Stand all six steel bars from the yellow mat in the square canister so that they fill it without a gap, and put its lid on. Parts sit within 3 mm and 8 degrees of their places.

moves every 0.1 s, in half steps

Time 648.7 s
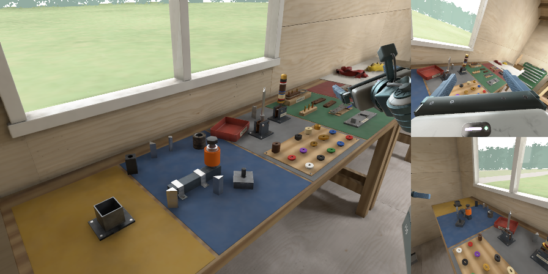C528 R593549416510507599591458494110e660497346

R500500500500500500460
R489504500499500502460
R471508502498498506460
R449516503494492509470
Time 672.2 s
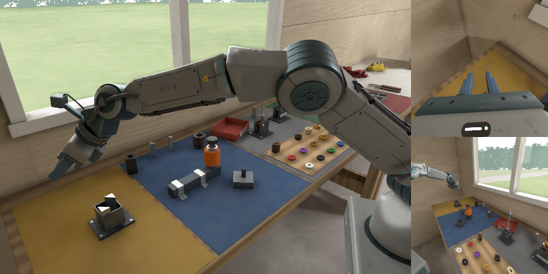C528 R410589383429570501498496600028e539532358

B546497436
B539498445
B529499460
B516500478
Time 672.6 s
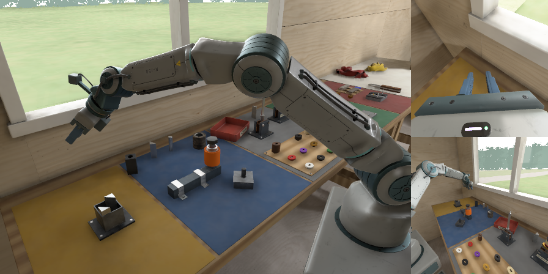C528 R403589422430570511512496599028e525532380

R502498494
R501498492
hold
hold
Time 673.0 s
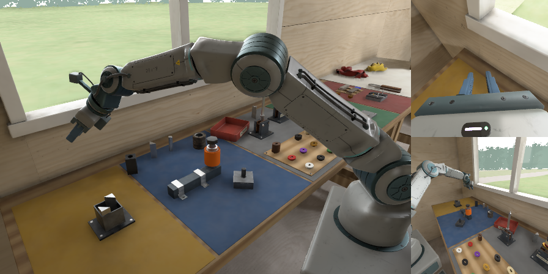C528 R403589421430570512512496599028e524532382

hold
hold
R515502510500502500512
R531506525498504499500
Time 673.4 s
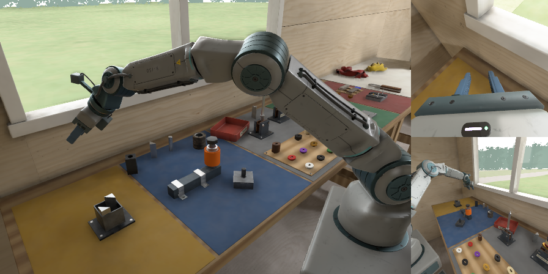C528 R404590423430570512513496599040e525531382

R556510544498512499500
R576516558497522497500
R591518562496530494500
R597518565496532494500
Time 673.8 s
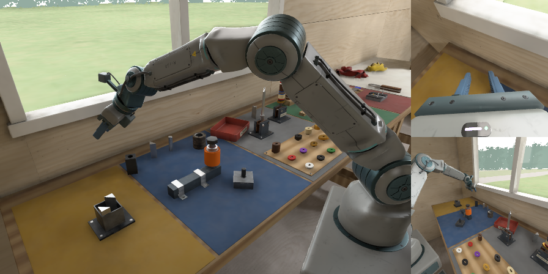C528 R418592433433572520526498596040e531524382

R598522567496532494500
R596528568496532494500
R591536569496532494500
R587546569498530495500
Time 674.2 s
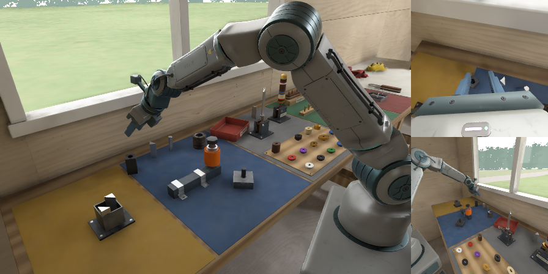C528 R440599449443575533550499587040e536519380

R575554566497526497500
R559558562496518499500
R533550546498510499500
R512538529
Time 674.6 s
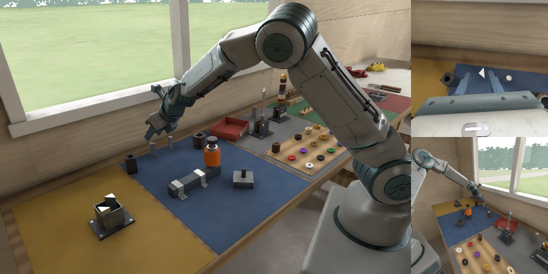C528 R450610460448576538560500580040e537519386

R501522509
hold
R500500500
hold
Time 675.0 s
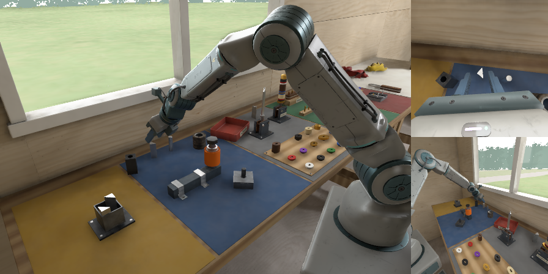C528 R450612461448576539560500580040e536520388

hold
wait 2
R493512506
R489524511
R487530512
